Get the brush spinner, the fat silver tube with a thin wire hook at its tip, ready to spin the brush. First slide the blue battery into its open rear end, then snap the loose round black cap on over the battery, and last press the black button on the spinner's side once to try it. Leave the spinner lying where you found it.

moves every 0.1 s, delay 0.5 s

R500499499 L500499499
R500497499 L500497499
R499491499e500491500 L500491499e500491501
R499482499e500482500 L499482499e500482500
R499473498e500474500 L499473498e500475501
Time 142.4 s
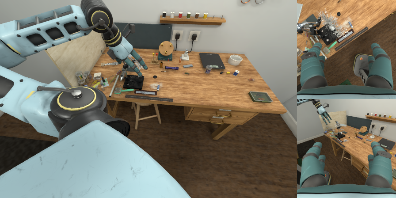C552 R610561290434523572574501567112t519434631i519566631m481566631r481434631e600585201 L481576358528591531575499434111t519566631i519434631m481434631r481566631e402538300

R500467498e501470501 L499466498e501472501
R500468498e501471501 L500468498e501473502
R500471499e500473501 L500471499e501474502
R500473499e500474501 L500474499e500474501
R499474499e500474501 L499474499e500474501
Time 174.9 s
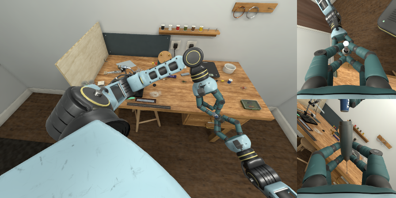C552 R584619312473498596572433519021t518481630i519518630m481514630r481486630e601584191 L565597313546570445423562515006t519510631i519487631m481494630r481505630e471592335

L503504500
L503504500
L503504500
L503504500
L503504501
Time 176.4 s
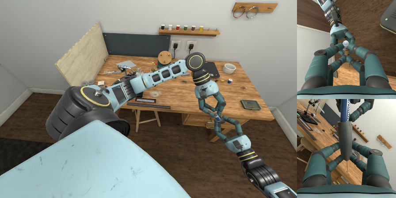C552 R584620312473498596572433519019t519481630i519517629m481514630r481486630e601584191 L568602314547569445424564515005t519510630i519488631m481495630r481505630e472593333

L498499496507495498500
L497499494511492497500
L497499493512490496500
L499500494510491497500
L501502496507494498500
L503503499
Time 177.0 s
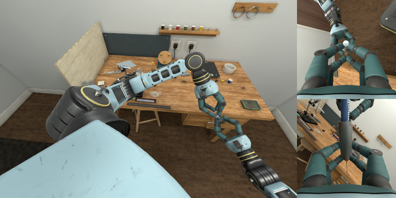C552 R584620312473498596572433519019t519481631i519517629m481514630r481486630e601584191 L568601313549570448424564515006t518510631i519488631m481495630r481505630e471593334

L503504500
L504504501
L503505501
L504504501
L504504501
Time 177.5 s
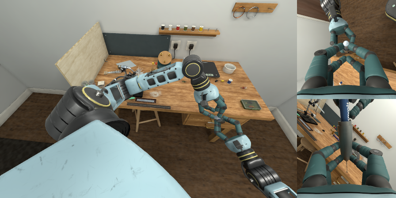C552 R584620312473498596572433519019t519481631i519517629m481514630r481486630e601584191 L568602312556574463425564516006t518510631i519488631m481494630r481505630e468593334

L504504501
L503504501
L502504500
L501502500
Ri500469483r500532480
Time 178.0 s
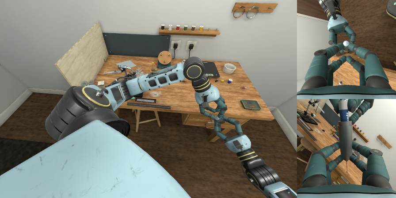C552 R584620312473498596572433519019t519481631i519517629m481514630r481486630e601584191 L570604313556574464425564516006t518510631i519488631m481494630r481505630e469594333

hold
hold
Lt500495498i500509497m500507497r500493497
Lt501500500i500499500m500499500r500499500
Lt500502500i500498500m500498500r500502500
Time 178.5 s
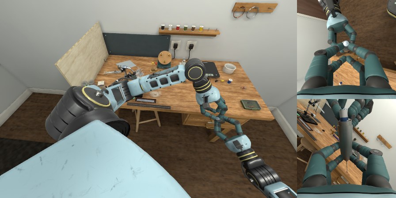C552 R584620312473498596572433519019t519481631i519517629m481514630r481486630e601584191 L571606313556574464425564516006t518510631i519488631m481494630r481505630e470594333

Lt500504500i500496500m500496500r500504500
Lt500511500i500490500m500488500r500513500
Lt500513500i500488500m500485501r500516501
Lt500510500i500492500m500487501
Lm500492501
Lt500501500m500496500r500504500
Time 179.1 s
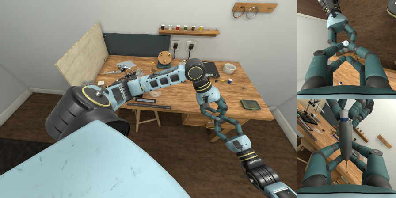C552 R584620312473498596572433519019t519481631i519517629m481514630r481486630e601584191 L571606313556574464425564516011t518512631i519485631m481492630r481507630e470594333

hold
hold
Lm500499500r500501500
L497497499
L493492498
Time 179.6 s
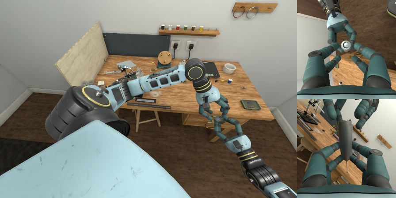C552 R584620312473498596572433519019t519481631i519517629m481514630r481486630e601584191 L571606313556574464425564516033t518525631i519475631m481477631r481523631e470594333

Ri500470484 L485486501501499501500
L475481506502498502500
L469488519506494505500
L466505536511488510500
L466520550516484513500
L466529557518482515500
L467532560519481516500
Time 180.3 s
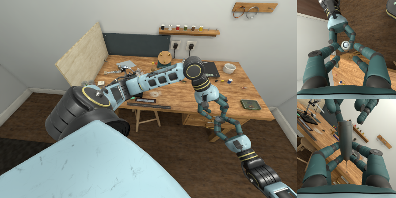C552 R584620312473498596572433519019t519482631i519517629m481514630r481486630e601584191 L567602314556575465424564516033t518525631i519475631m481476631r481524631e467593334

L467534561519480517500
L467534561519480517500
L467534561520480516500
L467534561520480516500
L467534561520480516500
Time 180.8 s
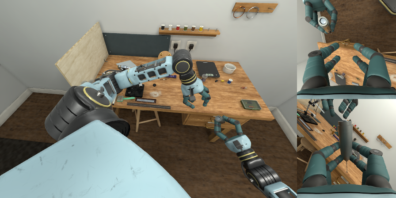C552 R584620312473498596572433519019t519482631i519517629m481514630r481486630e601584191 L554609334546588492412547509033t518525631i519475631m481476631r481524631e456586338

L468534562520480516500
L468534562520480517500
L468535561520480517500
L468535561520480517500
L467535561520480516500
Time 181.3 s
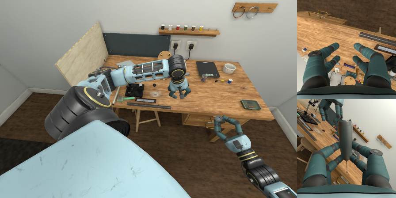C552 R584620312473498596572433519019t519482631i519517629m481514630r481486630e601584191 L540624361522594527403525493033t518525631i519475631m481476631r481524631e452583338

L468535561520481516500
L471532555518483515500
L476526545515486513500
L483517531511490509500
L491509516507495505500
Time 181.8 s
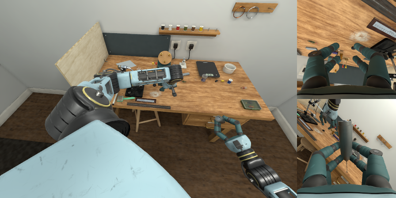C552 R584620312473498596572433519019t519482631i519517629m481514630r481486630e601584191 L526639388489584553405507469033t518525631i519475631m481476631r481524631e458587338

hold
hold
hold
hold
L497503504t500498499i500504499m500503499r500497499
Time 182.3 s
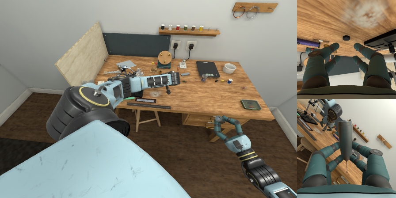C552 R584620312473498596572433519019t519482631i519517629m481514630r481486630e601584191 L516649406465569563413499452033t518525631i519475631m481476631r481524631e470590336

L494506509t500493498i500512497m500511497r500489497
L490511516t500497500i500505499m500505499r500495499
L488515520501499500500t500493499i500512497m500512497r500488497
L488515519t500502501i500496501m500496501r500504501
L491513515m500495502r500505502
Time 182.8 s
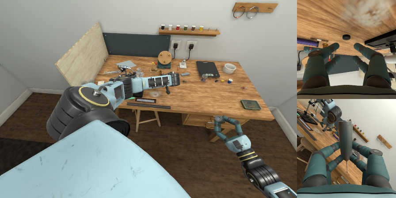C552 R584620312473498596572433519019t519482631i519517629m481514630r481486630e601584191 L515649406464568564413500451032t518524631i519476631m481476631r481524631e470590335

L494511509
L496509505i500496501
L498507502
L498504500m500499500
L499502499
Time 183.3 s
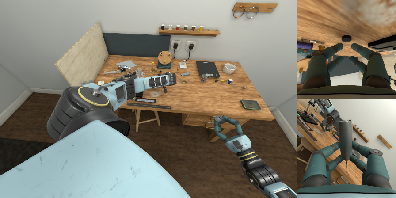C552 R584620312473498596572433519019t519482631i519517629m481514630r481486630e601584191 L511655414464568564413500451022t518520630i519482630m481482630r481518630e474591335

hold
hold
Rt500521491i500470485r500532479
hold
Li500499500
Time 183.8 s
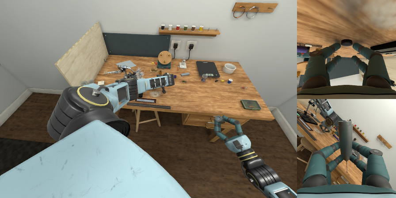C552 R584620312473498596572433519019t519482631i519517629m481514630r481486630e601584191 L510658416464568564413500451027t518522631i519478631m481478631r481522631e476591334

Lt500496500i500504500m500505500r500494500
hold
Lt500496500m500505500
Lt500501500i500501500m500505500r500494500
Lt500501500m500505500r500494500
Lm500505500
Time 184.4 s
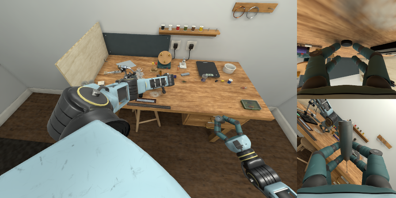C552 R584620312473498596572433519020t519482630i519517630m481514630r481486630e601584191 L510658416464568564413500451027t518522631i519479631m481478631r481522631e477591334

Lm500505500r500494500
Lm500505500r500494500
Lm500505500r500494500
Lm500505500r500495500
Lm500505500
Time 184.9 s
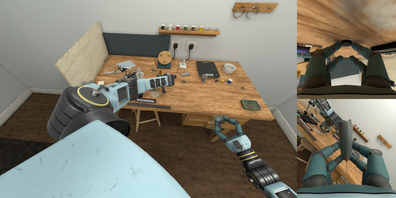C552 R584620312473498596572433519020t519482630i519517630m481514630r481486630e601584191 L510658416464568564413500451024t518520631i519480631m481486631r481513631e477591334

Lt500498499i500504499m500503498r500496498
Lt500494498i500510497m500508496r500491495
Lm500508496
hold
hold
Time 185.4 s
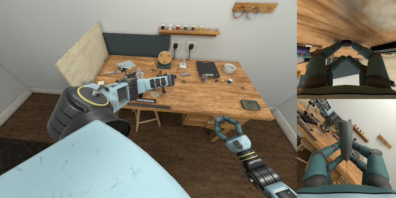C552 R584620312473498596572433519020t519482630i519517630m481514630r481486630e601584191 L510658416464568564413500451024t518520631i519480631m481492632r481506632e476591334

R499500500499500501500 L499497499
R499501500499500503500 L499495499
R499502501498500506500 L499492499t500496499i500507498m500506497r500494497
R499503501497500508500 L499489499t500497500i500504499m500504498r500496498
R499503502496500508500 L499484499
R499504502496499509500 L501479497501501500500
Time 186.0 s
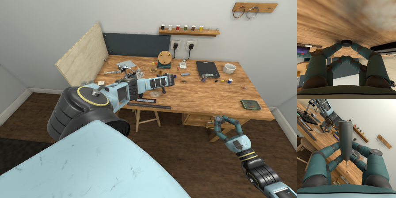C552 R584620312473498596572433519020t519482630i519517630m481514630r481486630e601584191 L510658416464568564413500451021t518519630i519481631m481493631r481505631e476591334

R499504502496499509500 L511472488503506502500
R499504502496499509500 L523467478507513504500
R499503502496500509500 L536467466510520507500e484497503
R499504501496500509500 L545468457513525509500i500506499m500505498r500494498
R499504502496500509500 L550470451515527511500t500496498i500507498m500506497r500493497
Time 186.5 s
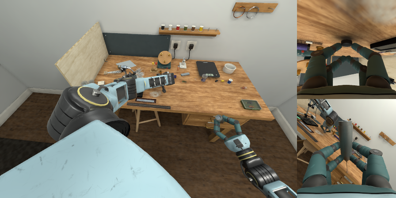C552 R584621313473500596577440521020t519482630i519517630m481514630r481486630e601584193 L510654416464568564413500451021t518519631i519481631m481492631r481505631e473590335

R499504502496500509500 L552471450515528511500t500495498m500507497
R499504502496500509500 L553471449515529510500t500494498i500508497m500508496r500492496
R499504502496500508500 L552470448513530509500m500508497
R499504502497500508500 L550470446511530508500t500495499
R499504502497499509500 L548469445507530508500e505495503
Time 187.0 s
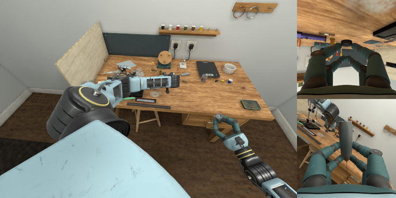C552 R583623314472502596584453525020t519482630i519517630m481514630r481486630e602583195 L523641405476557579404497472021t518519631i519481631m481492631r481505631e467589336

R499504502496499509500 L546468444504530507500e505492505
R499504502496500509500 L544467443500531506500e504490506
R499503502496500509500 L541467441496531505500e503490506
R499503502496500509500 L539467439492531505500e504489507
R499503502496499509500 L536466438488530505500e506488507
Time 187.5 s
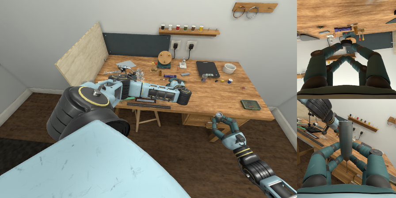C552 R583625316472503596590465528020t519482630i519517630m481514630r481486630e601583198 L545629384506540592402485512020t518518631i519482631m481493631r481505631e468590336

R499504502496499509500 L535466437485530505500e509487507
R499505502496500509500 L533466437484530505500
R499504502496500508500 L533466437483530504500
R498504503496500508500 L533466437482530504500
R498503503496500509500 L532469439482529504500
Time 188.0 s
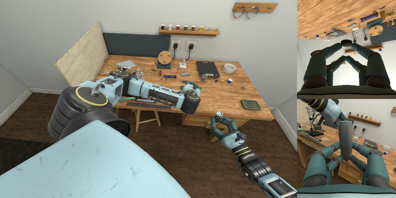C552 R583627317470505595593479530020t519482630i519517630m481514630r481486630e601581201 L564616360540545580418479553020t518519631i519482631m481493631r481505631e469585339

R499504502496500509500 L527482449485525504500
R500504502497500509500 L519497461489519503500
R499503502497499507500 L511510477
R498502502498499506500 L504514488
L501511495i500506498m500507497r500493497
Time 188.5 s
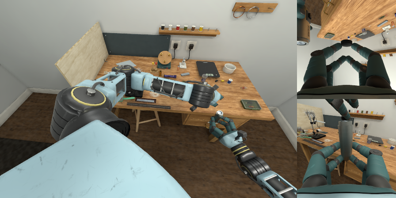C552 R582629318469507595595493532020t519482630i519517630m481514630r481486630e601581204 L578603334563564545448491585020t518519631i519482631m481493631r481505631e476580341

L499506498499501500500t500497499i500504499m500505498r500495498
R499500499
hold
hold
hold
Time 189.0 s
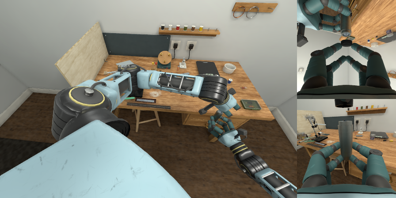C552 R582631319467507594594505532020t519482630i519517630m481514630r481486630e600581206 L585603321567570523466501594020t518519631i519482631m481493631r481505631e480581339

L500502500501500499500
L500505501502500499500
L500507501
L499507501
L499506500
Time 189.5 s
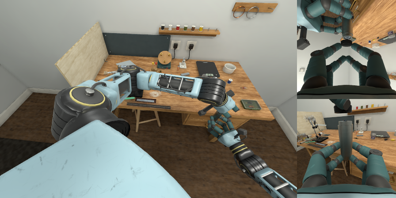C552 R582631319467507594594506532020t519482630i519517630m481514630r481486630e600581206 L585605321567570522467501594021t518519631i519481631m481493631r481505631e479582339

L499506499
hold
hold
hold
hold
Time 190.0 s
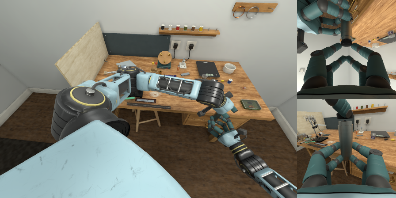C552 R582631319467507594594506532020t519482630i519517630m481514630r481486630e600581206 L585607322568569524467500594021t518519631i519481631m481493631r481505631e479582339

Lt500498499i500502499m500502499r500497499
Lt500499500i500499500m500501500r500501500
Lt500502500i500498500m500498500r500502500
Lt500505500i500496500m500496500r500504500
Lt500505500i500496500m500495500r500504500
Lt500502500i500498500m500491500r500508500
Lt500498500i500502500m500491500r500512500
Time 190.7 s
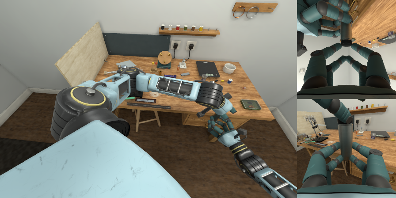C552 R582631319467507594594506532020t519482630i519517630m481514630r481486630e600581206 L585608321568569524467500594022t518519631i519481631m481492631r481505631e478583339

hold
L499497499m500495500
L499494499500500501500
L498490499
L496489498
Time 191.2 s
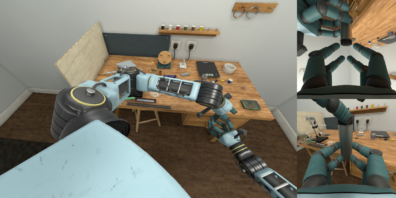C552 R582631319467507594594506532020t519482630i519517630m481514630r481486630e600581206 L585608321568569524467500594030t518523631i519476631m481486631r481512631e478583339

L496491498
L496494498
hold
hold
hold
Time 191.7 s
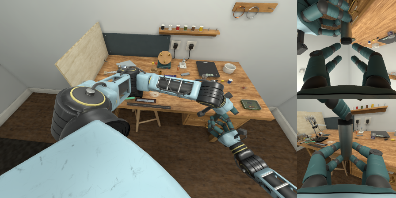C552 R582631319467507594594506532020t519482630i519517630m481514630r481486630e600581206 L585606321567570523467500594025t518521631i519479631m481479631r481520631e479582339

Lt500496500i500505500m500505500r500495500
hold
Lt500496500m500505500r500495500
Lt500496500i500505500m500505500r500495500
Lt500496500i500505500m500505500r500495500
Lt500496500i500505500m500505500r500495500
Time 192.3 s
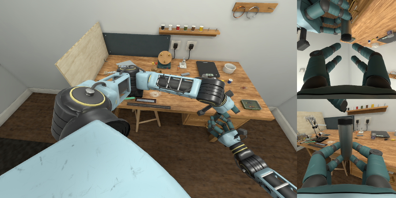C552 R582631319467507594594506532020t519482630i519517630m481514630r481486630e600581206 L584604321567570523467500594025t518520631i519479631m481479631r481520631e479581340

Lt500496500i500505500m500505500r500495500
Lt500496500i500505500m500505500r500495500
Lt500496500i500505500m500505500r500495500
Lt500496500i500505500m500505500r500495500
Lt500496500i500505500m500505500
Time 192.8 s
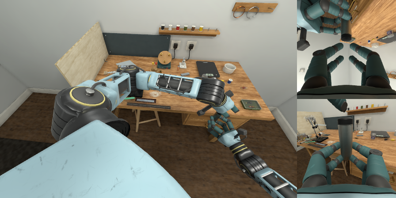C552 R582631319467507594594506532020t519482630i519517630m481514630r481486630e600581206 L584605321567570523467500594011t518514631i519487631m481487631r481513631e479581340

Lt500496500
Lt500497499i500505498m500506497r500494497
Lt500495498i500508496m500509496r500490496
L500500499t500496498i500507497m500507497r500492497
L500502499
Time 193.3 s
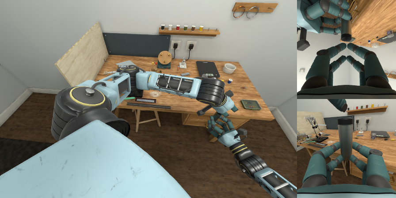C552 R582631319467507594594506532020t519482630i519517630m481514630r481486630e600581206 L584605321567570523467500594000t518508631i519493631m481493631r481507632e479581340

L499504499t500497499
L499506499i500505498
L499507499m500506497r500494497
L499507499
L499507499t500497499
L499508499
L499510500t500494496i500510495m500511494r500489494
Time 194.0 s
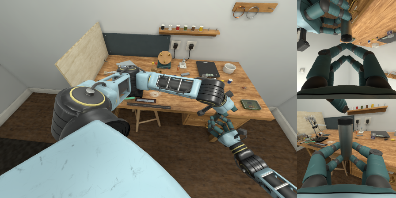C552 R582631319467507594594506532020t519482630i519517630m481514630r481486630e600581206 L584605321567570523467500594000t518507631i519494631m481494632r481506632e478582340

R500496499500500500500 L498511500t500485492i500522487m500524486r500476486
L498512500t500477486i500533476m500534475r500466475
Rt500522489i500468482m500469482r500530482 L498513500m500534475r500466475
L498515500r500466475
R499499499500500500500 L499499499500500500500
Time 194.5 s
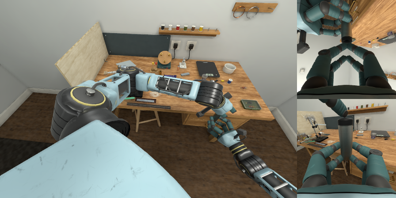C552 R582632319467507594594506532020t519482630i519517630m481514630r481486630e600581207 L584607321568570523467500594000t518507631i519495631m481494631r481506631e478583339

L499498500
hold
hold
hold
hold
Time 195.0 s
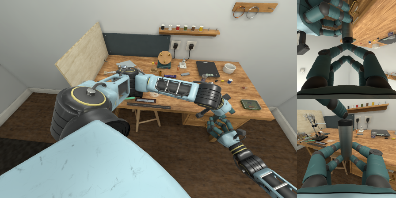C552 R582633319467509594594506532020t518482630i519518630m481515630r481486630e600581207 L584609321568569523467501595000t518506630i519497629m481495631r481505631e477583339

L490491498501500501500
R500498499500500501500 L479483499500500500500t500484490i500525483m500527481r500473481
R499495498497498506500 L466481510496499495500t500501497i500504495m500506494r500495494
R499491497494496512500 L459487522492497489500t500517501i500483501m500484500r500517500
R499484496490493520500 L464493523484493485500t500520502i500477502m500478501r500522501
R499479494487491527500 L476495517478491484500
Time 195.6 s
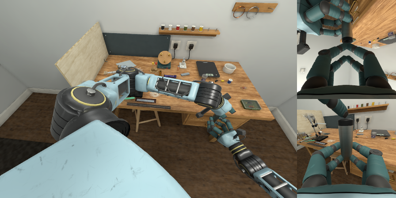C552 R582633319467509594594506532019t519482630i519518630m481514630r481486630e600581207 L584608321568569523467501595000t518506630i519496630m481495631r481504631e477583339

R499475493485489532500 L487496509473489484500m500488501r500512501
R500474493484488534500 L493497505472489484500t500502500i500495500r500504500
R500474493483488535500 L494498503471489483500i500499500m500499500
R499474493483488535500 L493498503471489483500
R499474493483488535500 L492498503471489483500t500499500m500501500
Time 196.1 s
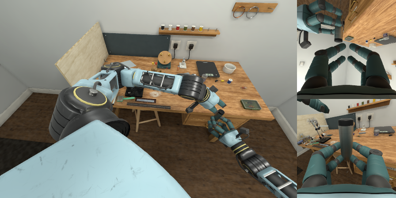C552 R582629318461510592590523536019t519483630i519518630m481514630r481486630e603574209 L571603326575563519464516592023t518522631i519482631m481481631r481519631e457578342

R499474493483488534500e497495510 L493497503471488483500
R499474493483488534500 L494498503471488483500i500501500r500499500
R499475493483488534500 L495498501472489484500m500501500
R499475493484488535500 L501502495476491486500
R499475493484489534500 L508506489481492489500
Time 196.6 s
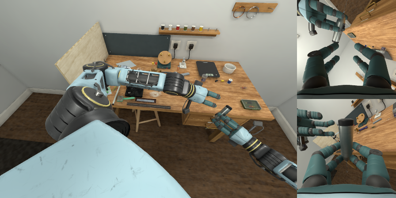C552 R581619316442506581560570538019t519483630i519518630m481514630r481486630e603564214 L568601329587549508459559570035t518526631i519474631m481474631r481526631e444577339

R499478494486490529500e497509503 L512508486488495493500
R499483494489492523500 L512507486
R500490495494495514500 L508504490
L504502494
hold
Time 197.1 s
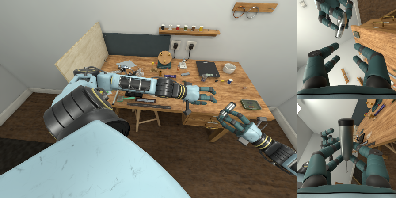C552 R581608313429492570512597523019t519483630i519518630m481514630r481486629e602563218 L567601329595532506468589534034t518525631i519475631m481475631r481525631e439585333

hold
R499499499
hold
L502500497
L506502493
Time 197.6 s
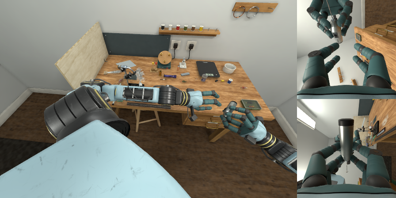C552 R581602311426482565485598510019t519483630i519518630m481514630r481486629e601565218 L571603325596528507471592526034t518525631i519475631m481475631r481525631e442592329

L509503491499500499500
L509503490
L507503491
L505503492
Rt500520491i501467482m501469481r501530482 L504502494
hold
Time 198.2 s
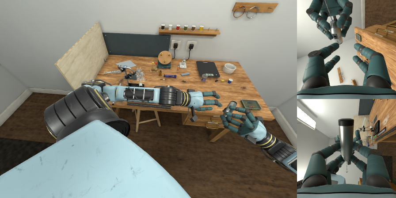C552 R581602312426482565485598511019t519483630i519518630m481514630r481486629e601565218 L572604324596528507471592526034t518525631i519475631m481475631r481525631e444594329

L499499499
L494497503
L494495508499500500500
L499493510497500497500
L507493511495500495500
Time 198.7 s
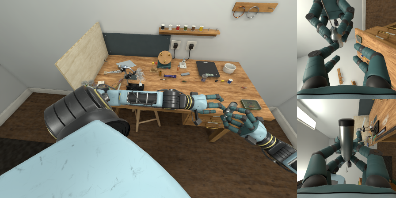C552 R581602311427482565486598511018t519483629i519518630m481514630r481487629e601565218 L575605322596527507472593525033t518525631i519475631m481475631r481525631e446596327

L516494509493500493500
L522494507492499491500
L524495506491499491500
L520495504493499492500
L512497502495500495500
